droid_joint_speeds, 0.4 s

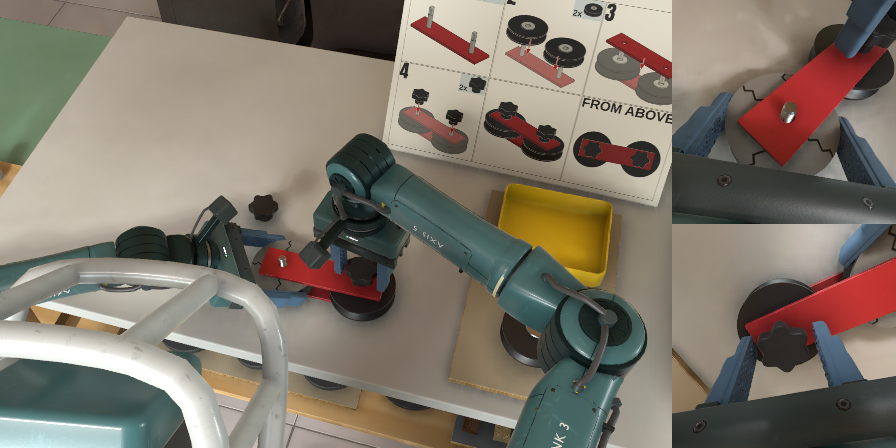R joints 87 17 -84 84 -93 95 -102, 490 -32 59, 0 0 -100, 20 98 0, 51. L joints 56 53 -71 115 -119 35 7, 490 78 21, 48 -67 -57, -82 -58 -1, 89. Torso joints 259. Camera -56 -189 922, 57 20 -80, 28 -96 -3

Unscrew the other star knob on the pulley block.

[-0.03, 0.00, 0.04, 0.00, -0.03, 0.02, 2.19, 0.53, 0.00, 0.00, 0.00, 0.00, 0.00, 0.00, 0.00, 0.26, 0.000]
